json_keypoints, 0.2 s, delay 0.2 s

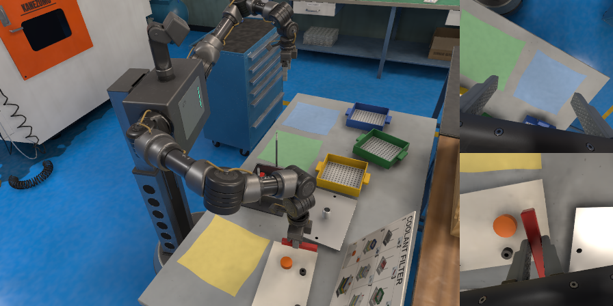R 580 -321 74, 0 0 -100, 6 100 0, 17. L 436 459 309, 0 0 -100, 0 100 0, 110. Base. Camera 620 -991 1041, -26 72 -64, 96 26 -9
{"right": {"points": [579.5, -321.8, 193.9, 578.7, -340.0, 73.8, 580.8, -302.7, 73.9]}, "left": {"points": [436.0, 459.0, 429.3, 435.9, 524.1, 309.3, 436.0, 394.1, 309.2]}, "base": [0.0, 0.0, 0.000]}

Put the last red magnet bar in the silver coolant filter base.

{"right": {"points": [594.5, -263.2, 212.8, 596.5, -272.6, 92.7, 591.9, -252.7, 92.8]}, "left": {"points": [436.1, 459.7, 428.9, 436.0, 524.7, 308.9, 436.2, 394.7, 308.9]}, "base": [0.1, 0.0, 0.000]}
